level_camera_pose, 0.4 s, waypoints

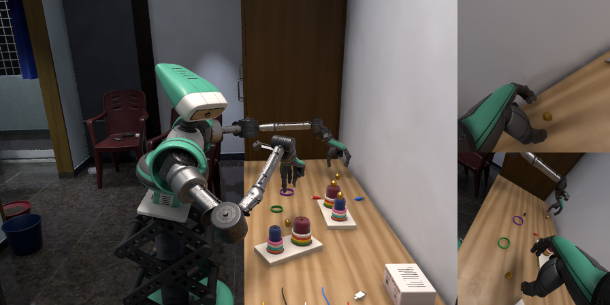R 199 569 1245, 0 100 0, 47 0 88, 64, tips 15 7 124, 24 86 126, 7 86 125, -10 40 66, -21 39 59. L 505 662 1669, 0 100 0, -100 0 -3, 64, tips 15 -7 125, 24 -86 125, 7 -86 126, -10 -40 66, -22 -39 60. Base. Camera 742, -1 33 94, 100 4 0
R550642561500600500547500588064t500500500i500500500m500500500r500500500l500500500 L626666667500600500400500497064t500500500i500500500m500500500r500500500l500500500 B500500500

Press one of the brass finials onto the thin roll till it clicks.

R550662561500600500547500588049t501507500i500492500m500492500r500500499 Li500500501
